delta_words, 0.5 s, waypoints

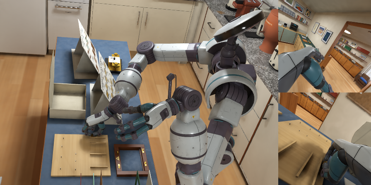R -66 1381 1447, -8 100 -2, -98 -9 -15, 0, tips 24 43 133, 27 72 136, 8 54 86. L 63 787 912, -90 44 8, 14 11 98, 119, tips 21 14 152, 30 -130 154, 6 -130 154. Base. Camera 1396, 9 58 81, 99 -15 0

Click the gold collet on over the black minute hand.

R left 1 up 31 away 1 open 1t500503499i500497498m500500499 L right 0 B500500500
